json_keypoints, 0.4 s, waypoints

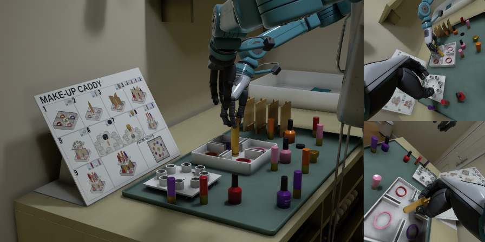R 457 -2 124, 1 -1 -100, 16 99 -1, 16, tips 14 31 124, 25 61 126, 7 61 125. L 356 259 258, 0 0 -100, -71 71 0, 35, tips 15 -22 124, 24 -72 125, 6 -72 125. Base. Camera -208 1301 562, 52 -80 -28, -84 -54 -2
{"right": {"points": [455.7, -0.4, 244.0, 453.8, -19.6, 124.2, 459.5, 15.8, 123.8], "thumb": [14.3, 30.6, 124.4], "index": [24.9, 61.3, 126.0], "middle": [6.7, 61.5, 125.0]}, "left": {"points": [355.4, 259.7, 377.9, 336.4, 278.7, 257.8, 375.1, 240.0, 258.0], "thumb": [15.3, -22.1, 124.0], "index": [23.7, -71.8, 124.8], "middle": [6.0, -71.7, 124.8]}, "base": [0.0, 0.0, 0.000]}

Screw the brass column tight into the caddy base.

{"right": {"points": [455.5, -0.4, 243.0, 448.8, -8.9, 123.0, 462.3, 6.8, 123.0], "thumb": [17.3, 47.5, 119.3], "index": [22.5, 52.5, 123.1], "middle": [6.3, 55.3, 122.3]}, "left": {"points": [355.5, 259.8, 377.9, 336.4, 279.0, 257.8, 375.4, 240.0, 258.0], "thumb": [15.4, -21.7, 124.0], "index": [23.6, -71.9, 124.8], "middle": [6.0, -71.3, 124.9]}, "base": [0.0, -0.1, 0.000]}
